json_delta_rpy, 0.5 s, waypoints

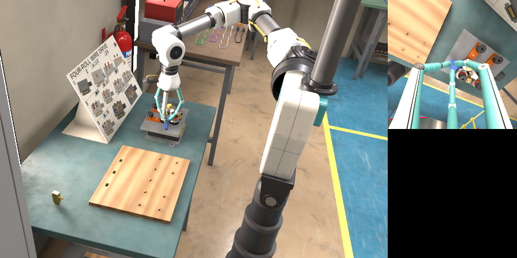R 435 -263 122, -2 -4 -100, 11 -99 4, 9, tips 0 -10 198, 10 6 199, -11 6 199. Camera 86 879 918, 17 -80 -57, -95 -29 12

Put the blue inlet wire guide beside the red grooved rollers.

{"arm": {"position": {"x": -0.1, "y": 0.2, "z": -12.4}, "grip": 0.00, "thumb": {"thumb_x": 0.0, "thumb_y": 7.5, "thumb_z": -2.3}, "index": {"index_x": -15.9, "index_y": -6.4, "index_z": -6.1}, "middle": {"middle_x": 17.0, "middle_y": -6.8, "middle_z": -6.0}}}
